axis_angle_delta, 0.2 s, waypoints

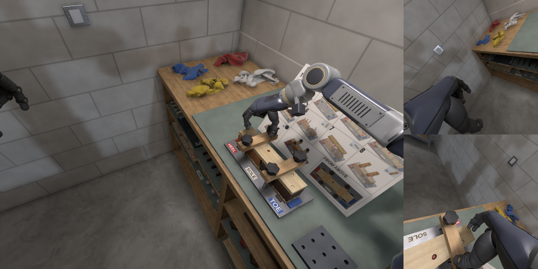R 582 -194 138, 0 -1 -100, 46 89 -1, 65, tips 24 0 124, 24 79 125, 7 79 125, -10 40 66, -21 39 60. L 401 382 342, 0 0 -100, -100 0 0, 44, tips 15 -6 124, 15 -87 125, 6 -44 74, -10 -40 66, -21 -39 59. Base. Head 0 46. Camera 111 0 592, 69 0 -72, 0 -100 0

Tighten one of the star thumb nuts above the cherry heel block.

right position: 2.4 -0.9 0.1; rotation: 0.51 -0.86 0.07 0.6; gripper: 4.7; thumb: -0.6 1.9 0.0; index: 0.0 0.0 0.0; middle: 0.0 0.0 0.0; ring: 0.0 0.0 -0.1; little: 0.0 0.0 0.0
left position: 0.0 0.0 0.0; index: 0.0 0.0 0.0; middle: 0.0 0.0 0.0; ring: 0.0 0.0 0.0; little: 0.0 0.0 0.0
